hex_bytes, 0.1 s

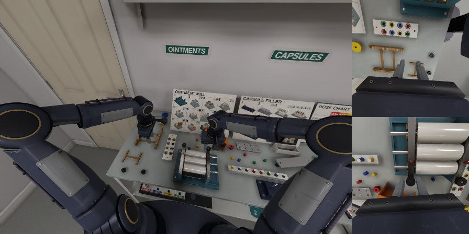R 183 588 363, 1 100 0, -100 1 8, 31. L -137 533 390, 0 100 0, -18 0 -98, 31. Base. Camera 708, 0 69 72, 100 0 0

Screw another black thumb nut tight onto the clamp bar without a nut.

8008008008028017B2FFF800800800800800800B8D800800800
